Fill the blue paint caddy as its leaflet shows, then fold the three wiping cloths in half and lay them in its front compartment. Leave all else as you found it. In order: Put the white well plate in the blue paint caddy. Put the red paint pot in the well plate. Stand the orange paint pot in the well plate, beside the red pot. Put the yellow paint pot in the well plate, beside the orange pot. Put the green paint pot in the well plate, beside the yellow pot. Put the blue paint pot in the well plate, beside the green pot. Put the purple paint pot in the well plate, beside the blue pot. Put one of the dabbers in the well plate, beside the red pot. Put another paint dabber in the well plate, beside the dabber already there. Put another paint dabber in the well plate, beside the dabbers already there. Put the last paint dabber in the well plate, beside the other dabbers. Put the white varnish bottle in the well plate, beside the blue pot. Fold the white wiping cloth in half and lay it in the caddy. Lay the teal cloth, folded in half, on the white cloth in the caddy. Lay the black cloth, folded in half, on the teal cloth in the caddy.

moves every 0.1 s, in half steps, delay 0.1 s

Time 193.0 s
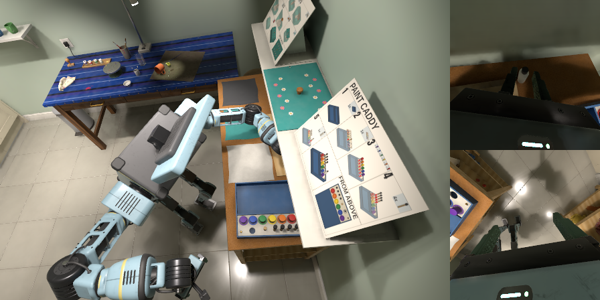C557 R448726264500600500451500413110e370667262 L581753384574564480472502404032e511739463

L511512496501500502497
L515514495e504496492
L517516495
L517514495
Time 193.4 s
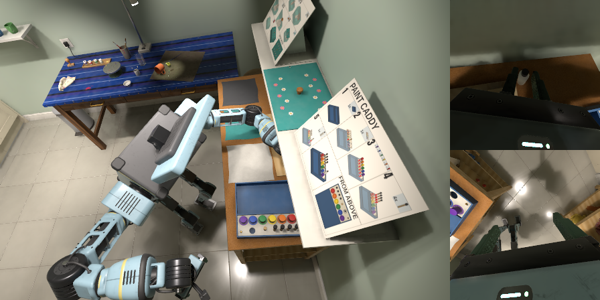C557 R448726264500600500451500413110e370667262 L583756383574565480472502404029e511740462

L513512496
L510510497
L506506498
L504502499
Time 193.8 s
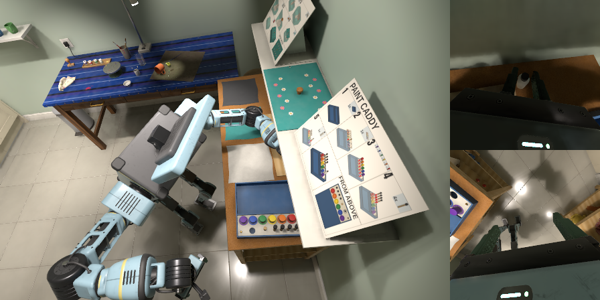C557 R448726264500600500451500413110e370667262 L586758382574565480472502404029e511740460

hold
L500500500
L500500500500500500494
hold
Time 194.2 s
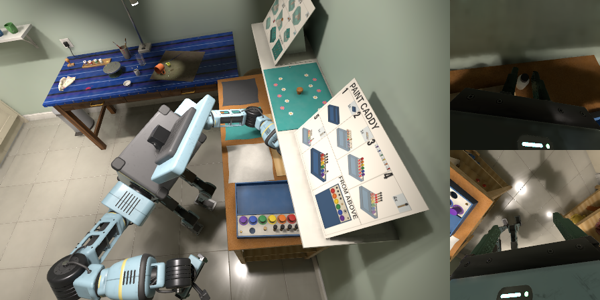C557 R448726264500600500451500413110e370667262 L587759382574565480472502404029e512740460

L500500500500500500494
L500500500500500500494
hold
L500500500500500500494
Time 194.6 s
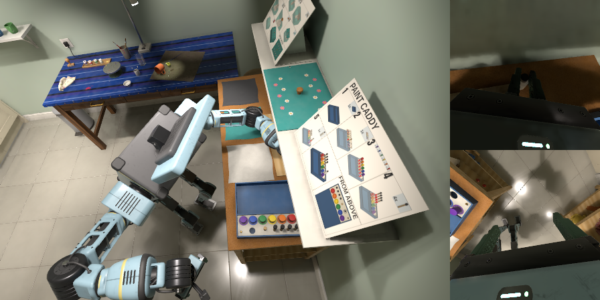C557 R448726264500600500451500413110e370667262 L587759382574565480472502404017e512740460

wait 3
L500500500500500500495
L500500500500500500504
hold
hold
L500496500
L500492500
L500486500
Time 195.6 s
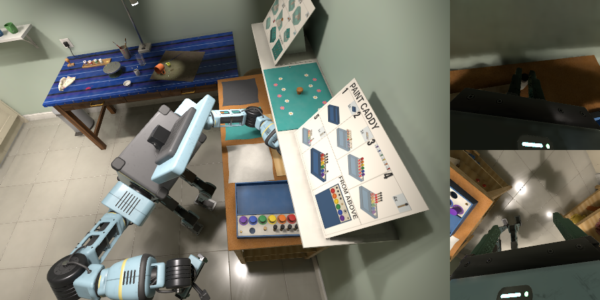C557 R448726264500600500451500413110e370667262 L587758382574565480472502404015e512740460

L500484500
L500482500
L500482500
L500482500
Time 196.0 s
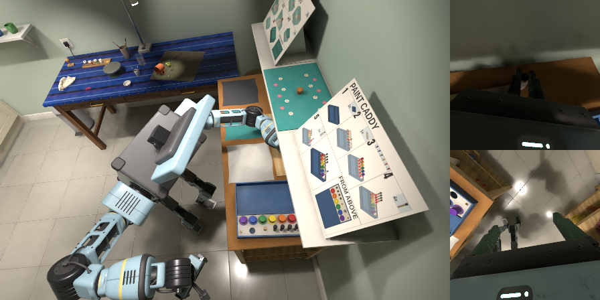C557 R448726264500600500451500413110e370667262 L587755382574565480472502404015e512739459

L499484498
L492490496
L483494493500502500500
L473492488
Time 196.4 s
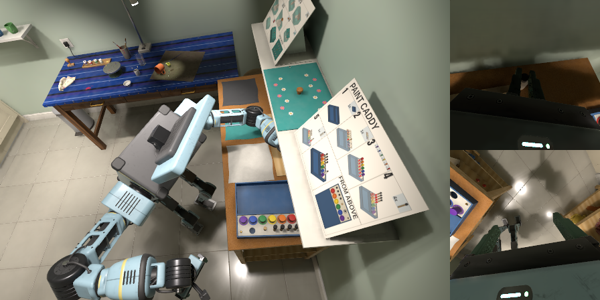C557 R448726264500600500451500413110e370667262 L586752381574565480472502404015e512738459

L465488482500504500500
L454484475500506500500
L445484471502506499500
L435480466502506499500e503494491
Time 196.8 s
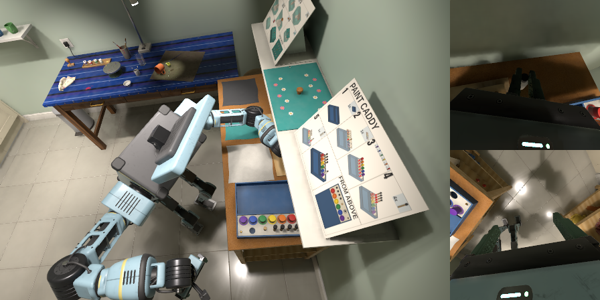C557 R448726264500600500451500413110e370667262 L577749377573565478469502405015e512738459

L429480462500508500500e505492488
L424482459500510500500
L422490458500510500500
L422490458500512500500
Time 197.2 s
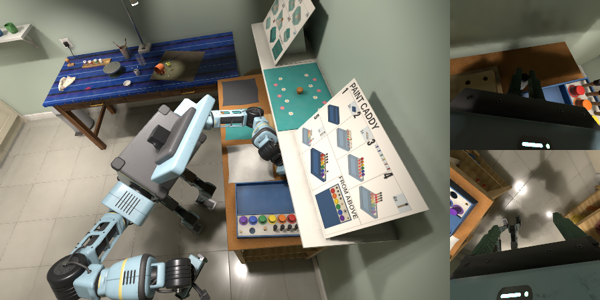C557 R448726264500600500451500413110e370667262 L562745369572564473463503407015e513738456

L422492458501512502500
L420492460501512502500
L422492458500512500500e505498463
L423492455500512500500
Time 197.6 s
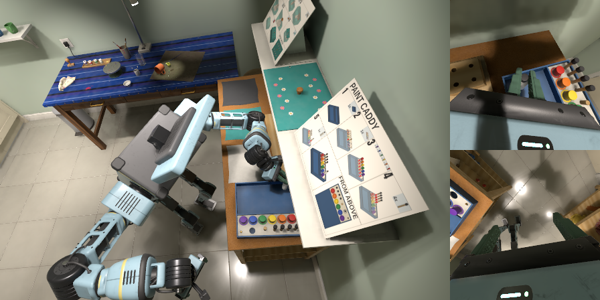C557 R448726264500600500451500413110e370667262 L545744360569564467455503411015e514739450

L424492453500514500500
L423492451500514500500
L425490450500514500500
L425490450500516500500e499494444
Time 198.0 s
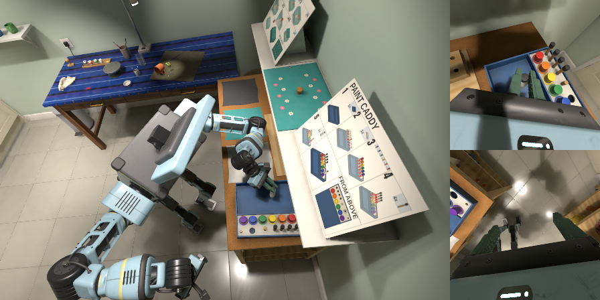C557 R448726264500600500451500413110e370667262 L530742351566564461447503415015e514739439

L425492450500516500500e497492444
L425492450500516500500e494496441
L429492447500516500500e489496434
L446494435500510500500e488494428
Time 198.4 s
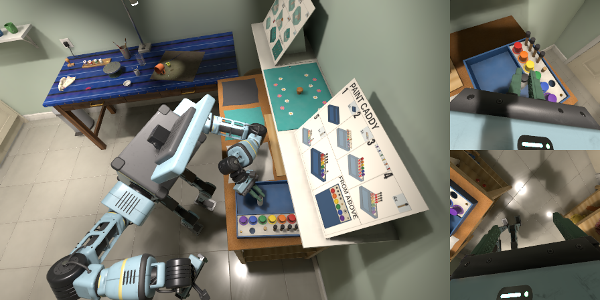C557 R448726264500600500451500413110e370667262 L512740339561564453437503423015e514738427

L463498424500504500500e485490425
L478500417500502500500
L484500417
L485508427
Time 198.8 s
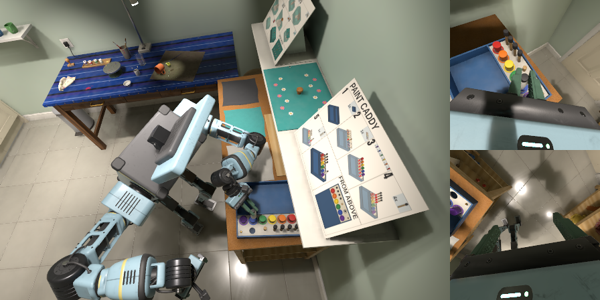C557 R448726264500600500451500413110e370667262 L505740323559565451434503425015e510736411

L488516441
L494530462
L498538482
L500534494
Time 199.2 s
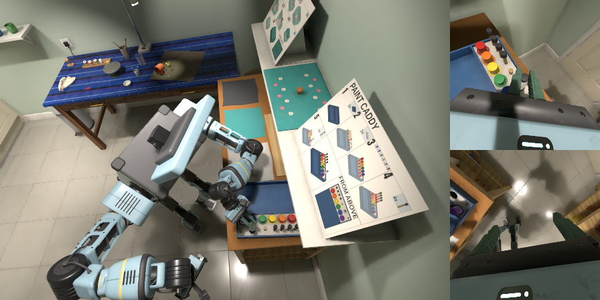C557 R448726264500600500451500413110e370667262 L503744311559564451434503425015e506737401

L499524496e499508504
L499512498
hold
hold
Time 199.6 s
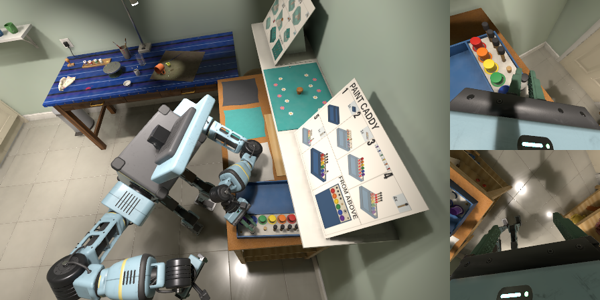C557 R448726264500600500451500413110e370667262 L502749311559564451434503425015e505739402

L500500500
L500502500
L499502498
L501502497
L499504498
L500508500
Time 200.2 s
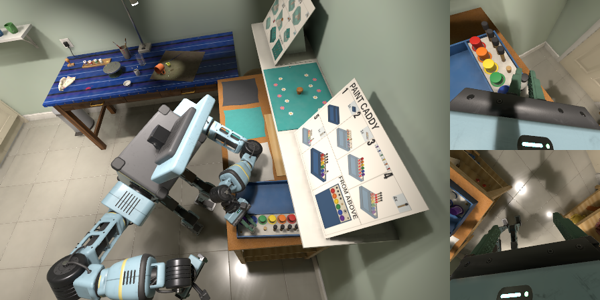C557 R448726264500600500451500413110e370667262 L503749310559564451434503425015e505740401

L500508500
L500508500
L500510500
L500510500
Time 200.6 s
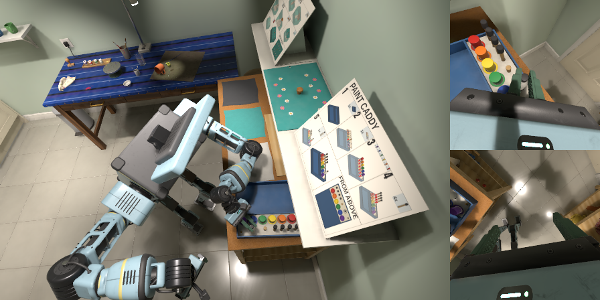C557 R448726264500600500451500413110e370667262 L503750310559564451434503425015e505741402

L500510500
L501510502
L501510502
L500508500
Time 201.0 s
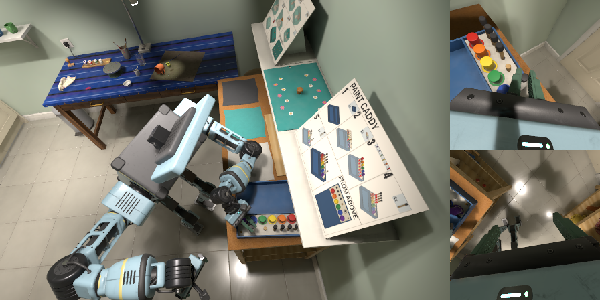C557 R448726264500600500451500413110e370667262 L503753310559564451434503425015e505742402

L500508500
L500510500
L500510500
L500508500
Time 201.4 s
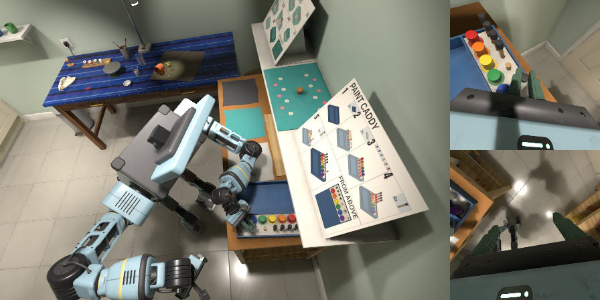C557 R448726264500600500451500413110e370667262 L503755311559564451434503425015e504743403

L500508500
L500510500
L500510500
L500510500
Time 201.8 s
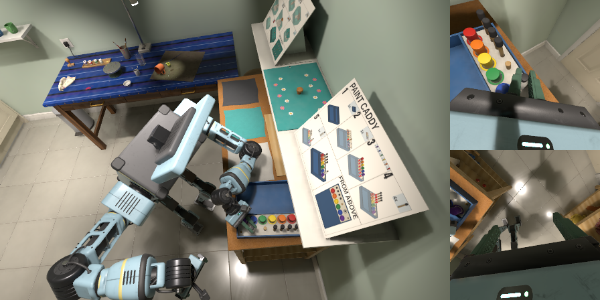C557 R448726264500600500451500413110e370667262 L503757310559564451434503425015e504744403

L500510500
L500500500
hold
hold
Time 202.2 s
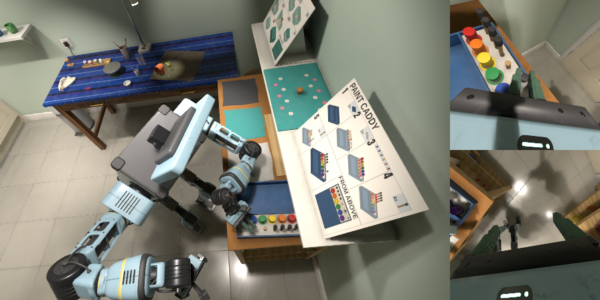C557 R448726264500600500451500413110e370667262 L502757311559564451434503425015e504745403

hold
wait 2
L500500500500500500515
hold
hold
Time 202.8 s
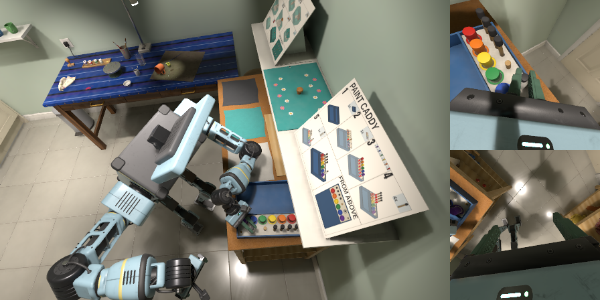C557 R448726264500600500451500413110e370667262 L503757310559564451434503425017e504745403

hold
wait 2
L498498501
L495492504
L490482507502500499503
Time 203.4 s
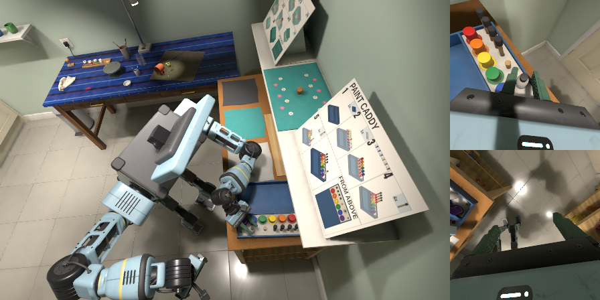C557 R448726264500600500451500413110e370667262 L502757311559564451434503425030e504745403

L485472513
L488470521500498500504
L501474535499492503500
L520482548501486504504
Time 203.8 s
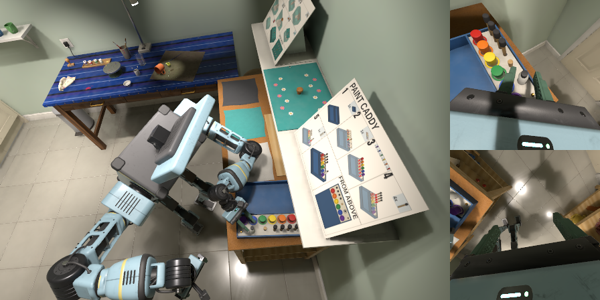C557 R448726264500600500451500413110e370667262 L500752313559564451434504425037e504743403

L538492561501480504500e518498536
L552500570501476504504e519500546
L557502574502474506500e518504551
L555504573502474506504e516506550
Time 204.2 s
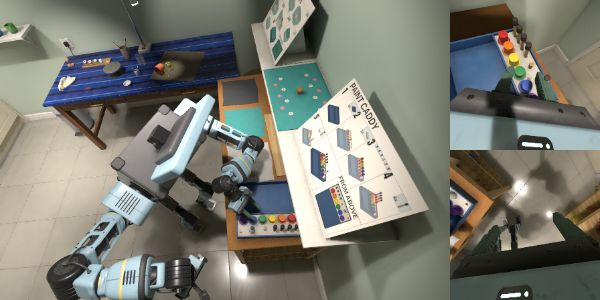C557 R448726264500600500451500413110e370667262 L509750328564567462447502415045e508743410

L555504573502474506500e517498553
L555506573502474506500e526472561
L553510575502476506500e529452571
L547516575502480508503e527444578
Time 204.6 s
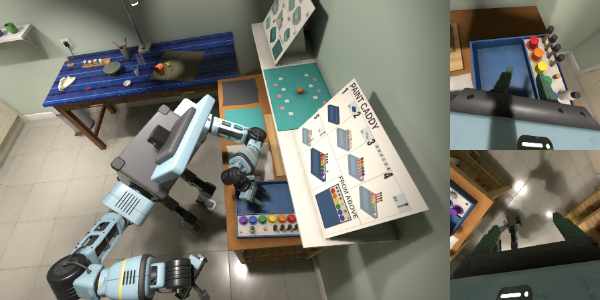C557 R448727264500600500451500413110e370667262 L520751344567570474464501407049e512741422

L545520576503480510500e520452577
L545524576503482510500e509478573
L545526574503482510500e501498569
L543524575503482510500e497504568
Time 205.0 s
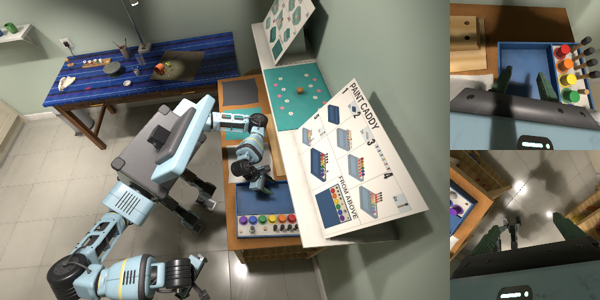C557 R448726264500600500451500413110e370667262 L530756360565574485477501403052e516732438

L543524575503482510500e494502561
L541524571503484510503
L538522566503486510500
L533518557502486508500
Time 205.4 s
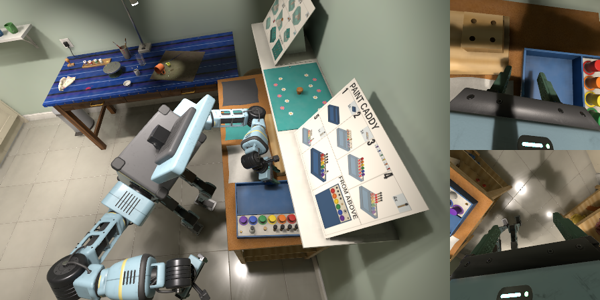C557 R448727264500600500451500413110e370667262 L539761376561579494489501401055e515733452

L527514546502488506500
L522512537501492504500
L515510529501494504500
L510506520501496502500
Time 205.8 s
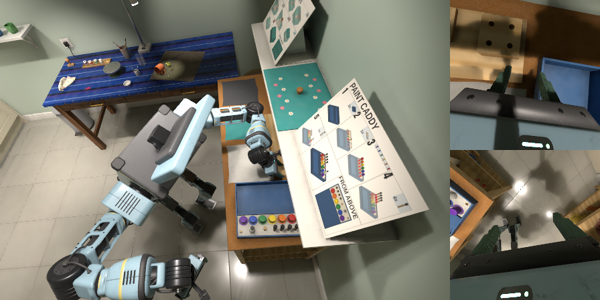C557 R448726264500600500451500413110e370667262 L544763384558581499496502400055e513733461

L505502509501498502500
hold
hold
hold
B494502502
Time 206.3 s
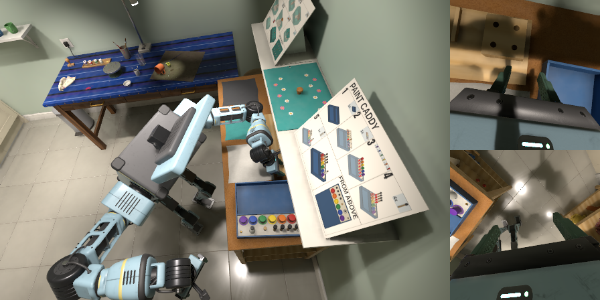C557 R448726264500600500451500413110e370667262 L546764387557582501498502400055e513733462

B481506505
B466510508
L495496506499500498500 B456513511
B454514512
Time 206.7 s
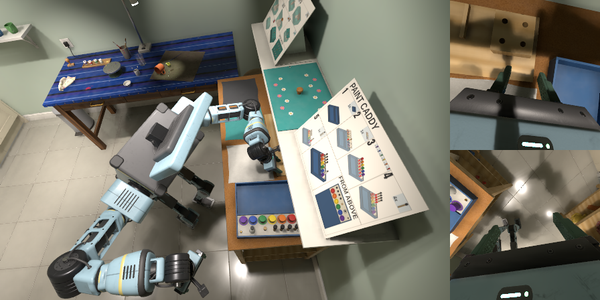C557 R446727268499600501452500413110e367667267 L543765392557582502499503400055e506733469

B461512510
B476507506
hold
hold
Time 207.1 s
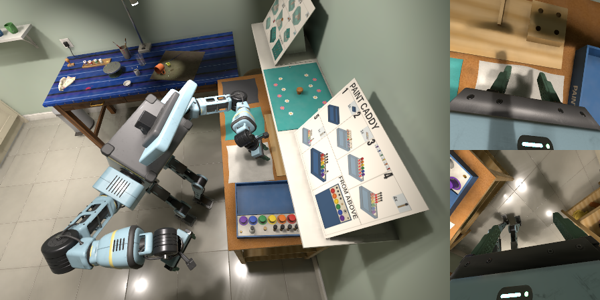C557 R435726285500600500455500411110e359667279 L528764412557582503503502400055e492734485

hold
hold
hold
L498498501
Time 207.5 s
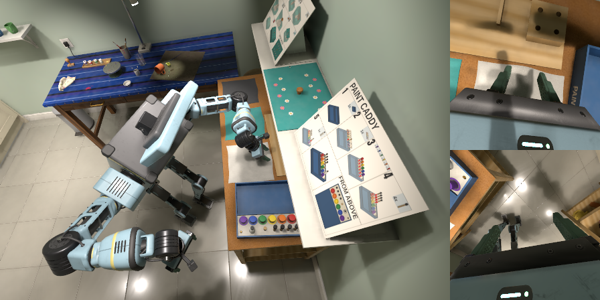C557 R436727284500600500454500411110e359667278 L529765411557582504503503400055e493734485

hold
hold
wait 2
R498500499
R494498493500502500500
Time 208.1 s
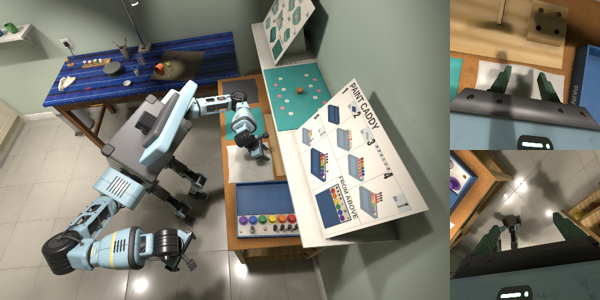C557 R436726284500600500454500411110e359667279 L529764411557582504503503400055e492733485

R489498489499506498500
R485496483501508498500
R480496481501510498500
R475496476501512498500e468506498
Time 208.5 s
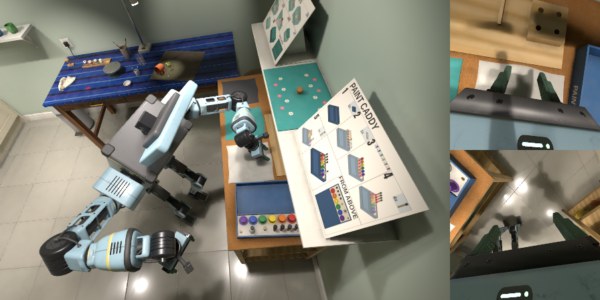C557 R434726282500600500452501412110e356668278 L529764411557582504503503400055e492734485

R470496475501512496500e462508498
R465498472503514495500e457514495
R463500471503516497500
R461502471505518496500
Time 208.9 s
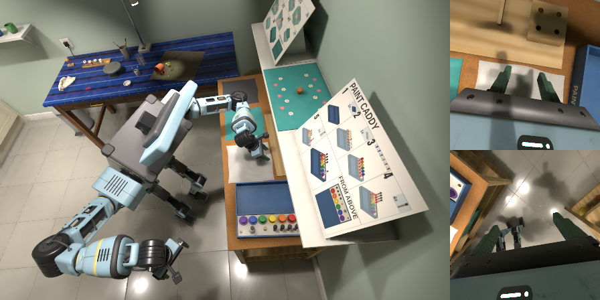C557 R427725276504600502443504418110e348670277 L529764411557582503503502400055e492733485

R457506472505518495500e450532493
R456510475507518494500e448536493
R459514478509518495500e452540492
R462522481511516495500e454550490
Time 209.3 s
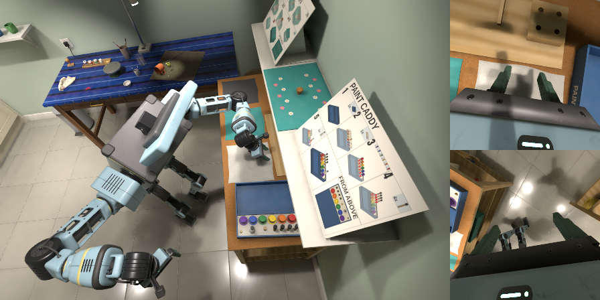C557 R419726270508600505433509426110e337677275 L529764411557582504503503400055e492734485

R465532485511516493500e456560489
R470542489511516493500e461574486
R480552495509514494500
R492560502509512495500
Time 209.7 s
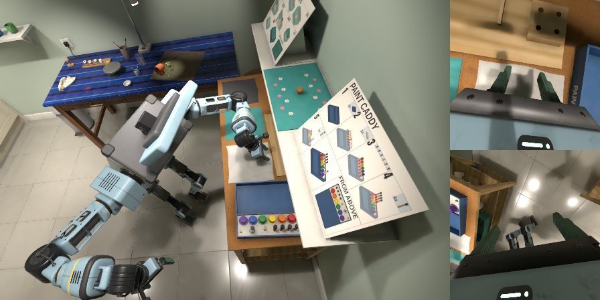C557 R412731267513598511426518435110e328690273 L529764411557582504503503400055e492734485

R507564511509508494500
R520562519509506494500e506594484
R534558532508502492500e521594484
R545554544506498492500e534594487
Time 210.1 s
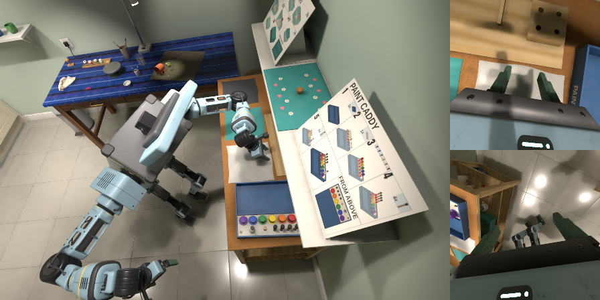C557 R412746269520596517422527443110e326710269 L529764411557582504503503400055e492733485

R558546555504494491500e553594488
R569534564503492489500e566582490
R576526573501490489500e579572493
R580514582499486488500e590562496
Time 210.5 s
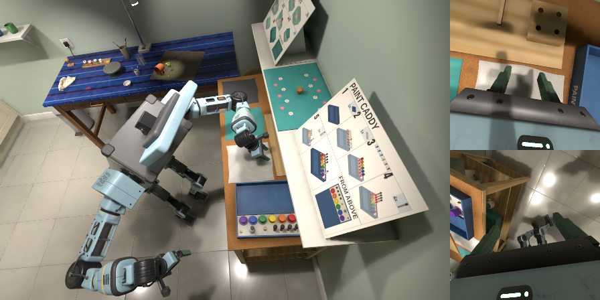C557 R422755279525594521426533442110e337730266 L529764411557582504503503400055e492733485

R582504589496484486500e598552500
R582496594494482485500e603540505
R581494590492480486500e605534511
R578496587492478488500e606524517
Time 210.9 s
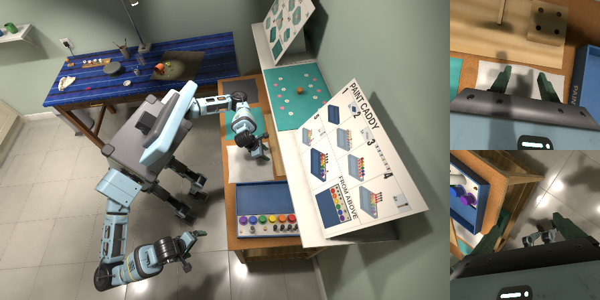C557 R441757300532592523437539432110e358741266 L529764411557582504503503400055e492734485

R576496587493478489500e606514523
R572492588489478491500e605506527
R566488590487478489500e602498532
R558484592486478487500e597492536
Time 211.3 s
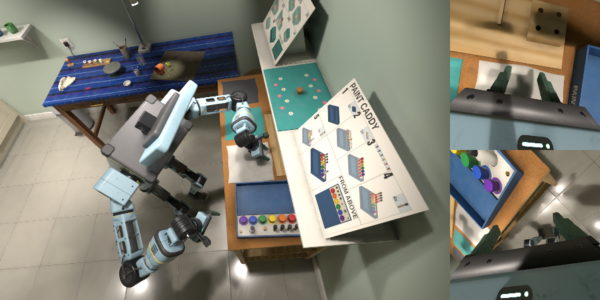C557 R457756318535591522453538421110e382745271 L529764411557582504503503400055e492733485

R550482592484476488500e592486539
R544480592482478488500e588478542
R539480589482480488500e581474544
R534480586482480486500e575472546
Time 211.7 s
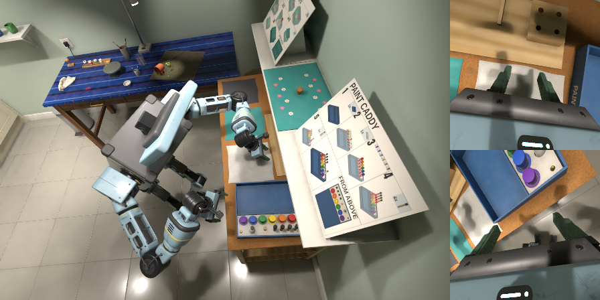C557 R469753338540590518470531410110e402742280 L529764411557582504503503400055e492733485

R526480582482480486500e566470546
R521482577482482486500e560468546
R517484570482484488500e551468544
R514486565482486488500e548470545
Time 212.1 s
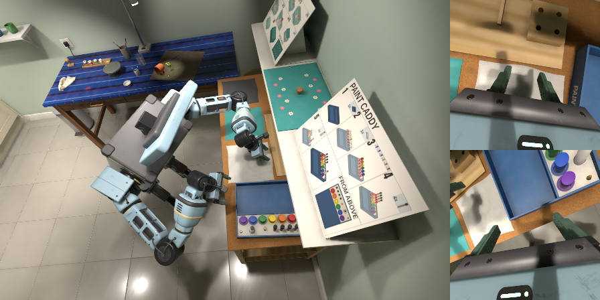C557 R475749356546588511486520403110e417735290 L529764411557582504503503400055e492734485

R509486558484488488500e537472538
R505490550487488489500e530474533
R506490544487490491500
R504492538490492492500
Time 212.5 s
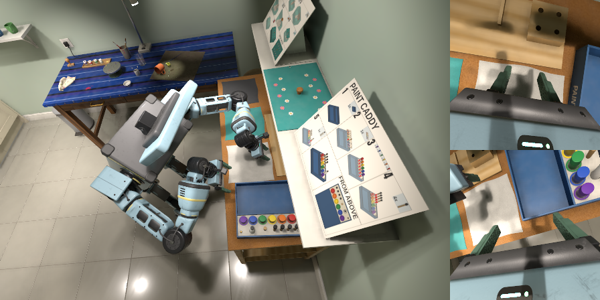C557 R477746367552585506495509401110e426729298 L529764411557582504503503400055e492733485

R503492532492492494500
R501496525493494496500
R500498516495496495500
R501498510e505490505
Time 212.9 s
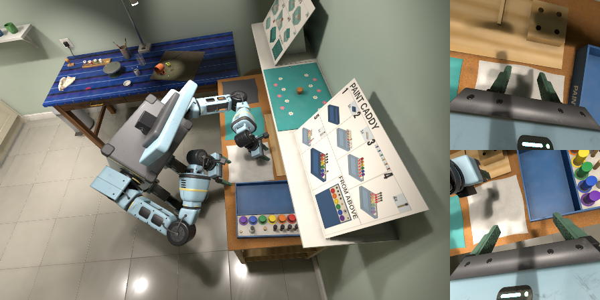C557 R478745375556583502503501400110e430726304 L529764411557582504503503400055e492733485

hold
R500500500500500500500
hold
hold
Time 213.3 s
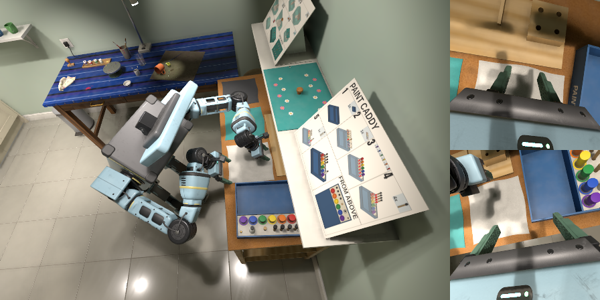C557 R478744377557582502503500400110e431724305 L529764411557582504503503400055e493734485

R500506508500500500496 L500502500
R500512516500500500489 L500504500
R503520526 L500506500
R503526534500500500488 L500506500
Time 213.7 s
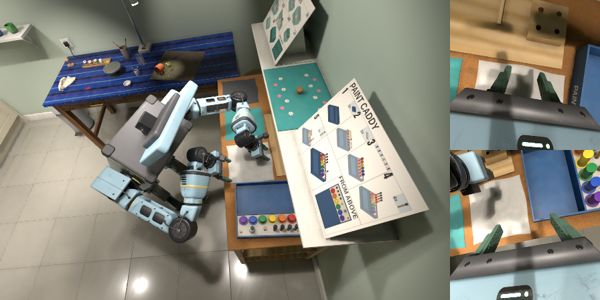C557 R478746379557582502503500400099e431725306 L529765411557582504503503400055e492734485

R503534543 L501508498
R504540551500500500485 L501510498500500500497
R506546561 L500512500
R506552569500500500484 L500512500
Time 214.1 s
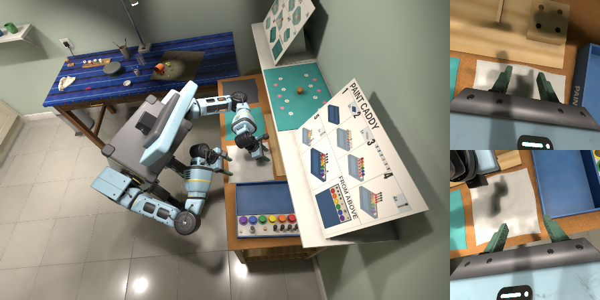C557 R479754389557582502503500400072e434728313 L529767410557582504503503400052e492735484

R507556571 L502514499
R506554569500500500492e512520559 L501514498
R506554559e507518550 L501518498
R503554543e502522537 L499522498
